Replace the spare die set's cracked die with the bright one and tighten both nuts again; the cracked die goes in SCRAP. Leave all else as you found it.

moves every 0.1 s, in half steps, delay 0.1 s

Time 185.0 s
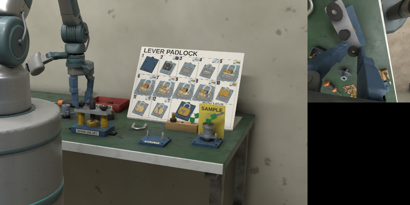C514 R434607654501600499406501465028e422461607

R497498494502454502500
R506498485502404500500
R510496483502378500500
R514496484500374500500
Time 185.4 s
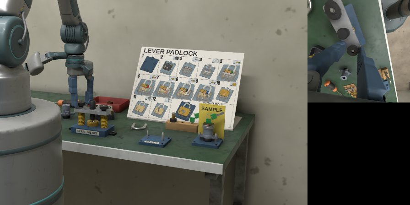C514 R434608653500600500426500433035e422460606

R517498490498374500500
R519498493498374500500
R518498498500374500500
R518496502500374500500
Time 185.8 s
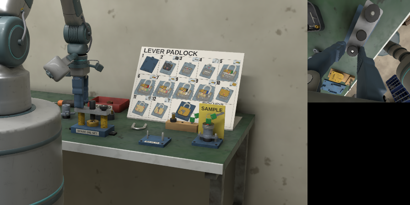C514 R437607652500600500506500400035e424460606

R517498506500374498500
R515498508500382498489
R505498505500424498500
R499498504500470500500
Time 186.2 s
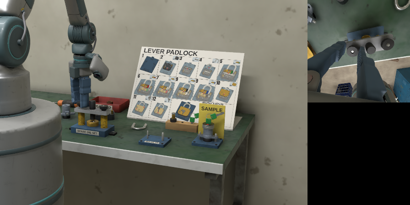C514 R440607653500600500578500438031e426461606

hold
hold
R499498496500502498495
hold
